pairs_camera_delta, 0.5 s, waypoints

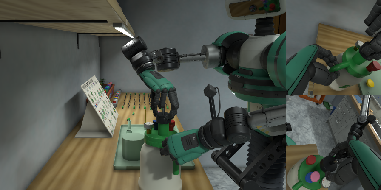R 61 57 788, 0 98 20, 74 14 -66, 37, tips 15 20 124, 24 74 125, 6 71 124, -10 41 58, -21 40 52. L 91 151 736, -5 40 91, 97 -20 14, 10, tips 15 -35 124, 24 -60 125, 6 -60 126, -10 -43 56, -22 -42 51. Base. Camera 474, 1 -98 -20

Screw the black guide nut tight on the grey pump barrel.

R: position x=+0 y=+1 z=+2 rotation rx=+0.1 ry=+57.4 rz=+11.9 grip=-15 thumb thumb_x=+2 thumb_y=+17 thumb_z=-3 index index_x=-2 index_y=-11 index_z=-2 middle middle_x=+0 middle_y=-5 middle_z=-1 ring ring_x=-1 ring_y=+1 ring_z=-2 little little_x=+0 little_y=+1 little_z=-1 | L: position x=+0 y=-1 z=+1 rotation rx=+0.0 ry=+0.0 rz=+0.0 grip=-10 thumb thumb_x=+6 thumb_y=-32 thumb_z=-15 index index_x=-3 index_y=+17 index_z=-7 middle middle_x=-1 middle_y=+15 middle_z=-7 ring ring_x=+0 ring_y=+0 ring_z=+0 little little_x=+1 little_y=+1 little_z=+1 | base forward=+0 left=+0 turn_left=+0.0
